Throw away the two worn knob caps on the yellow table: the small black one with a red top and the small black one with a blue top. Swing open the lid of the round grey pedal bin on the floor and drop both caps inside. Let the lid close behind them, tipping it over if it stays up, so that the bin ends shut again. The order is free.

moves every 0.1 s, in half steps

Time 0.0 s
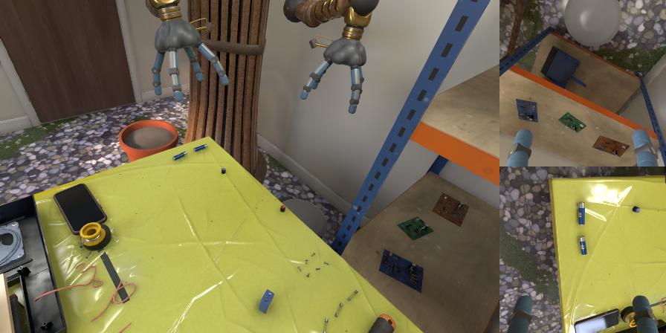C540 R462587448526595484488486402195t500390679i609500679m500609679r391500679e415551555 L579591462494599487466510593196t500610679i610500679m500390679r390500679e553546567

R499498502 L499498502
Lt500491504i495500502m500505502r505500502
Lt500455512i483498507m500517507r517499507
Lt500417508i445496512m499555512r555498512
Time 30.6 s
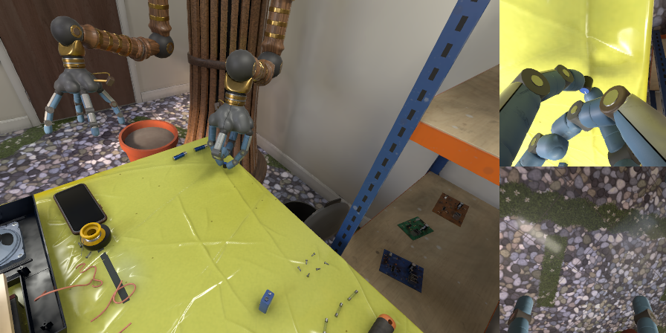C540 R373630446507595470422486439195t500390679i609500679m500609679r391500679e412594557 L494627409490595470529531590000t500473640i513501679m500466624r485501680e529593525

L544438527499486502500t500493482i499495500r511498494
L570456538498478503500i496497498r512499493
L586482542497472505500i493500496r512500493
L593502544497470505500i490503494r510502494
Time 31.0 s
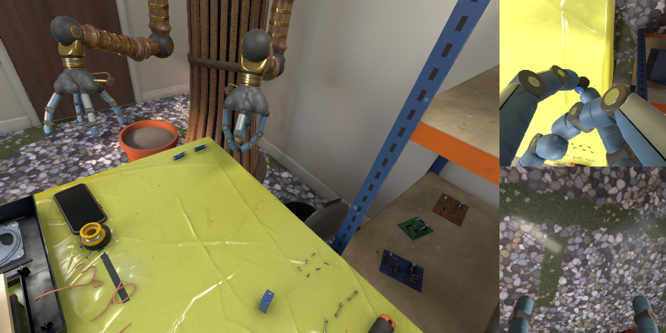C540 R373630446507595470422486439195t500390679i609500679m500609679r391500679e412594557 L507617416493594467514534593000t500473639i516497681m500466624r489499678e534593532

L594512545495470504500
L593518544495470504500
L591528543498470503500e545496567
L586538540498472503500
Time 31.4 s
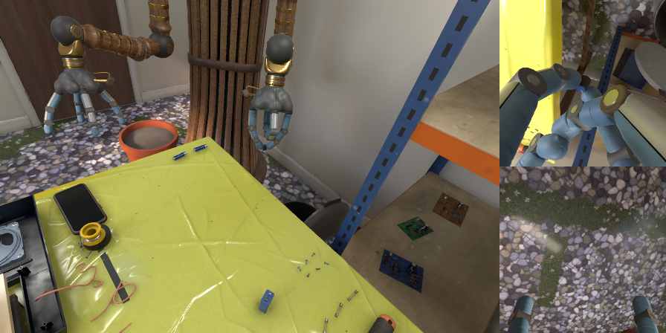C540 R373630446507595470422486439195t500390679i609500679m500609679r391500679e412594557 L527622426498593463492536593000t500473639i516500680m500467624r489501678e544593547

L579550536497476501500
L572560534498480499500
L563572531500484500500
L554582526500486500500
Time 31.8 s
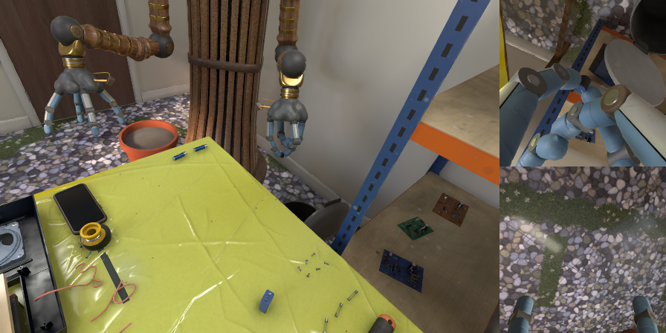C540 R373630446507595470422486439195t500390679i609500679m500609679r391500679e412594557 L543635433503593463477537590000t500473639i516500680m500466624r489501678e550591561

L545586521500490500500
L539590520501492498500
L537592519501494498500
L536592518501494498500e510496515
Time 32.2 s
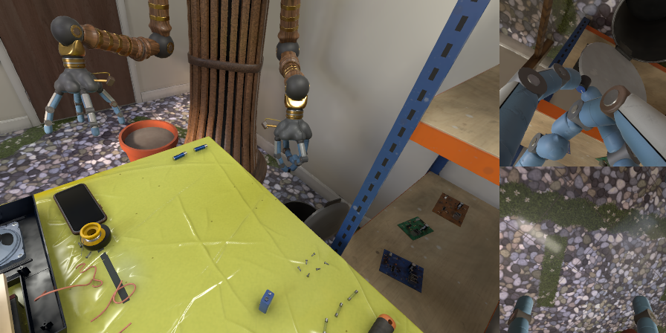C540 R373630446507595470422486439195t500390679i609500679m500609679r391500679e412594557 L553655437506593464471536589000t500474639i516500680m500467624r489501678e552589566

L534592517501494498500
L534592517501494498500
L536592518499494497500
L535592520499494497500
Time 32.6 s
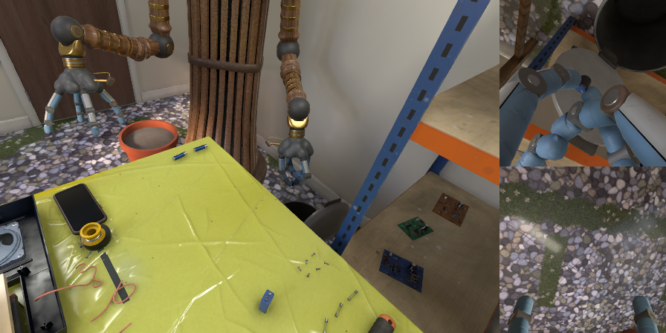C540 R373630446507595470422486439195t500390679i609500679m500609679r391500679e412594557 L561676441509593465467536587000t500473639i516500680m500466624r489501678e552589567

L533590519501494498500
L534590517501494498500
L535592515501492498500
L537592516501492498500
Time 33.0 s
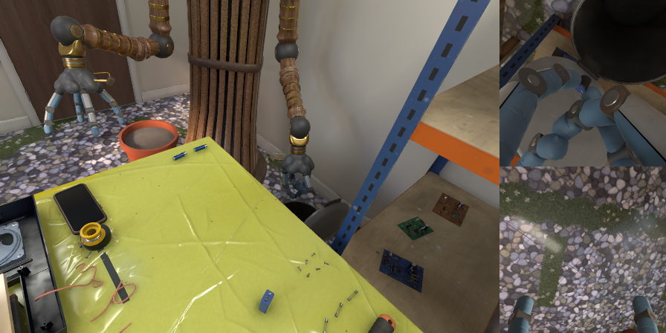C540 R373630446507595470422486439195t500390679i609500679m500609679r391500679e412594557 L569697444511594467463535586000t500474639i516500680m500467624r489501678e550591563

L536590518501494498500
L536590518501494498500
L532584516501494498500
L529576514501494498500
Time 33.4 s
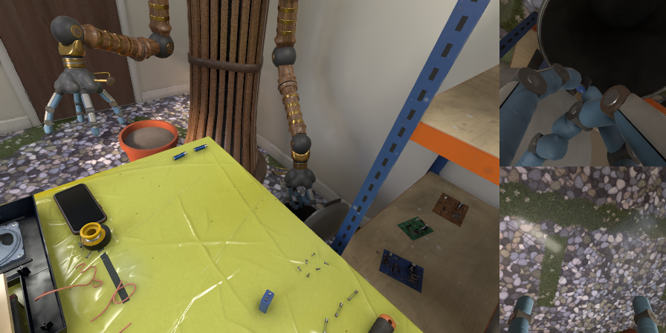C540 R373630446507595470422486439195t500390679i609500679m500609679r391500679e412594557 L577718448514594468459535584000t500473639i516500680m500466624r489501678e547592554

L525566512501496498500
L522556510501496498500
L517544510
L514534508501498498500
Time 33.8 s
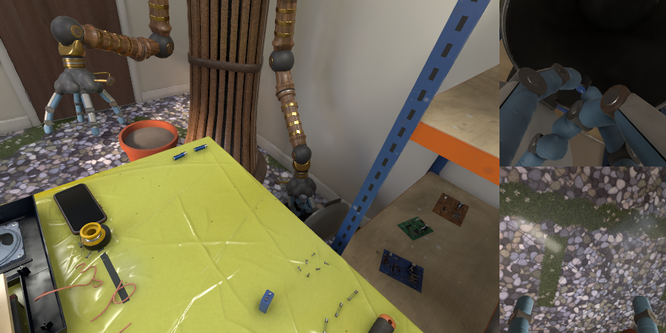C540 R373630446507595470422486439195t500390679i609500679m500609679r391500679e412594557 L582731450515594469457534583000t500474639i516500680m500467624r489501678e543594543

L507518504
hold
hold
hold
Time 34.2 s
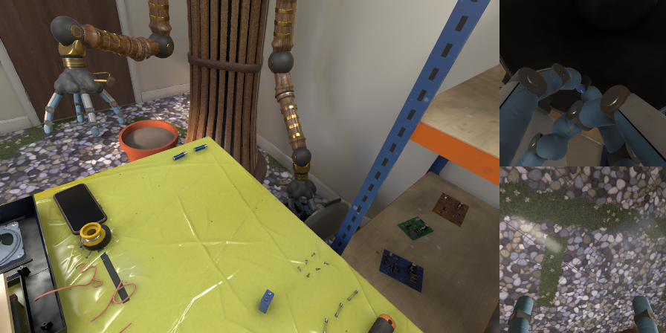C540 R373630446507595470422486439195t500390679i609500679m500609679r391500679e412594557 L583733451516594470457534583000t500473639i516500680m500467624r489501678e543594540

hold
Li504500500r492500501
Li507500500
Li508500500r492500501
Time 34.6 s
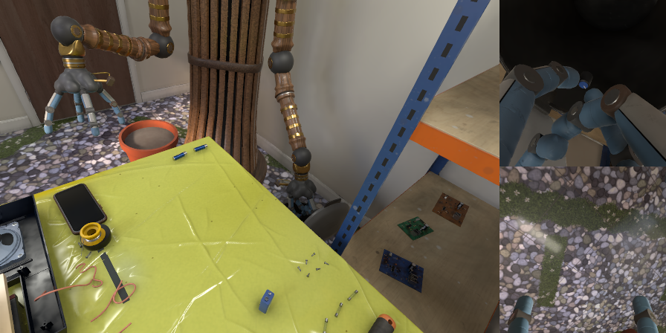C540 R373630446507595470422486439195t500390679i609500679m500609679r391500679e412594557 L583733451516594470457534583000t500473639i520500680m500466624r483501678e543594540

Li505500500r492500500
Lt500492483i501500500r494500500
Li499500499r497499500
hold
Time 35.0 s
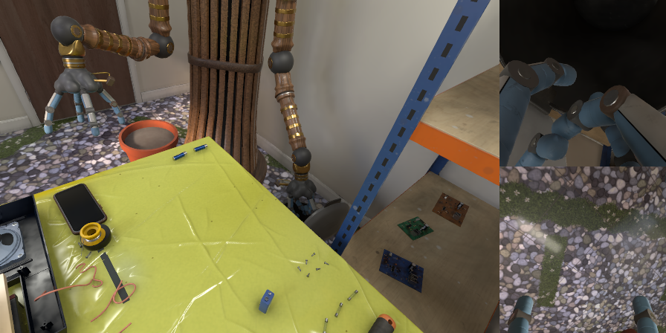C540 R373630446507595470422486439195t500390679i609500679m500609679r391500679e412594557 L583733451516594470457534583000t500473640i522500679m500466624r477500678e543594540

hold
hold
L505476496t500493482
L506450490
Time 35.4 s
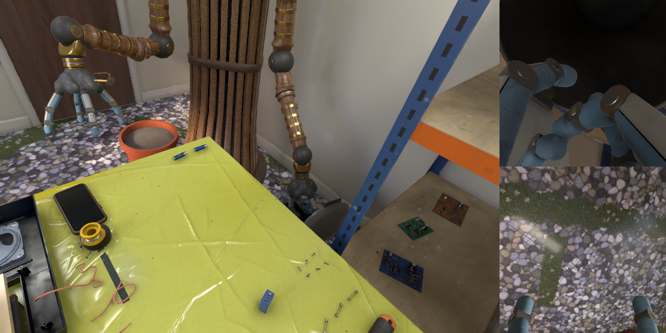C540 R373630446507595470422486439195t500390679i609500679m500609679r391500679e412594557 L583730450516594470457534583000t500473639i522500679m500466624r477500678e543594542

L505426487i501500500
L507412483500502500500e524494551
L509402480t500492483e525494544
L510398478499502502500
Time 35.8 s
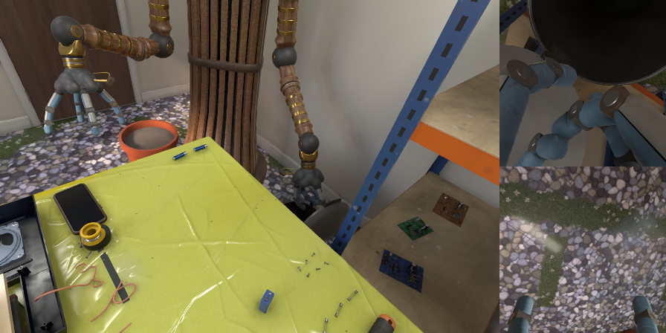C540 R373630446507595470422486439195t500390679i609500679m500609679r391500679e412594557 L585710446516594470457534584000t500473639i522500679m500467624r477500678e548592553

L508398477499504502500
L508398477
L510396478500502500500
L511396476500502500500t500493482
